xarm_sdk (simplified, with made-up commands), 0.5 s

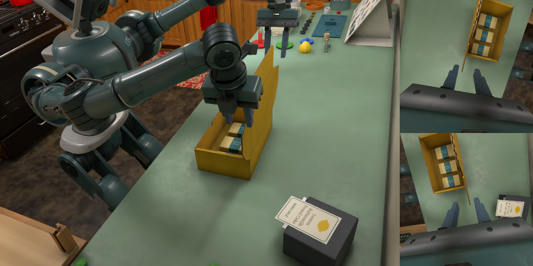R 587 -183 241, -1 30 -95, 100 5 1, 36. L 572 154 241, 2 -32 -95, -100 -4 0, 35. Base. Camera 817 -742 675, -41 68 -61, 90 43 -12
right.set_servo_cartesian([586.5, -183.2, 241.3, 179.6, -17.7, 92.8])
right.set_gripper_position(275)
left.set_servo_cartesian([572.1, 154.3, 241.0, -179.8, -18.6, -87.6])
left.set_gripper_position(273)
base.move(0.0, 0.0, 0.0)

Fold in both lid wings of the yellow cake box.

right.set_servo_cartesian([589.5, -169.7, 202.9, 181.3, -17.7, 92.3])
right.set_gripper_position(0)
left.set_servo_cartesian([577.5, 141.8, 201.5, -181.8, -18.5, -87.0])
left.set_gripper_position(3)
base.move(0.0, -0.1, 0.0)
